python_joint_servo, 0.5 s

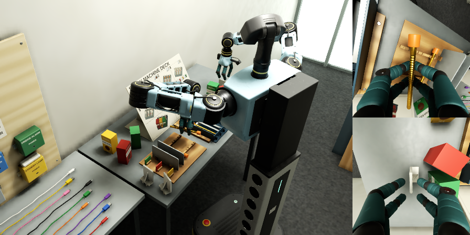R joints 111 55 -122 99 100 -74 -66, 490 -281 919, 0 0 -100, -26 97 0, 22, tips 18 -19 131, 19 19 131, -19 19 131, -19 -19 131. L joints 100 45 -117 134 -89 86 -147, 280 180 883, -17 25 -95, -56 77 30, 0, tips 19 6 130, 19 -4 129, -19 -6 130, -19 4 130. Torso joints 681. Base. Camera -635 977 1948, 61 -49 -63, -62 -78 1
right.servo_j([1.934, 0.955, -2.124, 1.727, 1.737, -1.290, -1.143])
right.gripper.move(0.022)
right.move_thumb(0.018, -0.019, 0.131)
right.move_index(0.019, 0.019, 0.131)
right.move_middle(-0.019, 0.019, 0.131)
right.move_ring(-0.019, -0.019, 0.131)
left.servo_j([1.752, 0.780, -2.033, 2.337, -1.545, 1.502, -2.568])
left.gripper.move(0.000)
left.move_thumb(0.019, 0.006, 0.130)
left.move_index(0.019, -0.004, 0.129)
left.move_middle(-0.019, -0.006, 0.130)
left.move_ring(-0.019, 0.004, 0.130)
torso.move(0.681)
base.move(0.000, 0.000, 0.000)

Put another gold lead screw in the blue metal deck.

right.servo_j([1.933, 0.957, -2.124, 1.728, 1.737, -1.289, -1.143])
left.servo_j([1.710, 0.671, -1.924, 2.212, -1.427, 1.343, -1.825])
left.move_thumb(0.019, -0.002, 0.126)
left.move_index(0.019, 0.008, 0.123)
left.move_middle(-0.019, 0.008, 0.123)
left.move_ring(-0.019, -0.010, 0.123)
